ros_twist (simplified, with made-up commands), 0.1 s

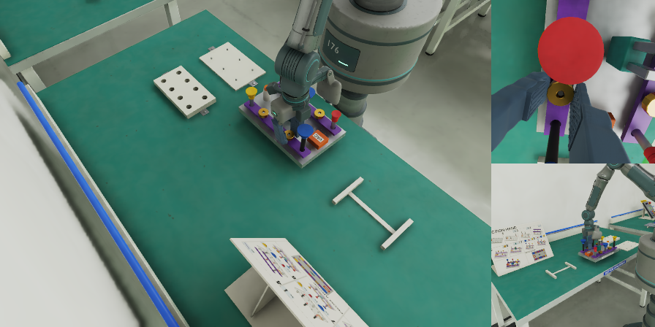R 496 150 896, -6 1 -100, -99 10 6, 29. Base. Camera 941 549 1652, -31 -45 -84, -79 61 -3

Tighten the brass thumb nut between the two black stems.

twist: {linear: {x: 0.000, y: -0.001, z: 0.000}, angular: {x: 0.03, y: -0.03, z: -0.49}}
gripper: {position: 0.019}
cmd_vel: {linear: {x: 0.000, y: 0.000}, angular: {z: 0.00}}
